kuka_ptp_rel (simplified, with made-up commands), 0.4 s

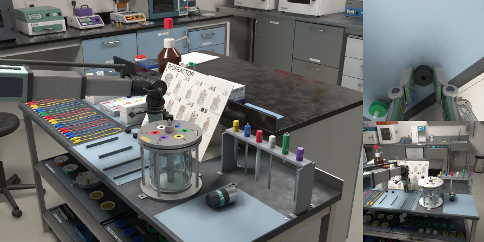R joints 9 79 147 147 0 -79 33, 784 -113 804, 0 0 -100, 67 74 0, 25. Torso joints 681. Base. Camera -18 -1361 1501, 55 75 -38, 80 -60 -2

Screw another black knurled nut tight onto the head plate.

PTP_REL {A1 0.13, A2 2.02, A3 -2.8, A4 -2.8, A5 0.01, A6 -2.02, A7 -1.13}
GRIP(0.2)
